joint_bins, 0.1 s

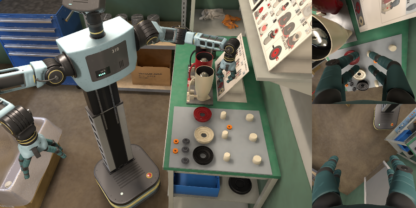R joints 8 105 4 110 -71 95 111, 381 -418 496, 0 0 -100, 0 100 0, 112, tips 19 -66 131, 19 66 131, -19 66 131, -19 -66 131. L joints -29 55 41 90 -121 96 10, 289 612 260, -1 1 -100, 84 54 -1, 21, tips 18 18 131, 19 -19 131, -19 -19 131, -19 19 131. Torso joints 913. Base. Camera 1029 -362 1284, -58 38 -72, 58 81 -4

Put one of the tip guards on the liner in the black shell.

128 128 128 128 128 128 128 255 128 128 128 128 128 128 128 128 128 128 128 128 152 128 100 115 125 119 131 49 128 128 128 128 128 128 128 128 128 128 128 128 128 128 128 128
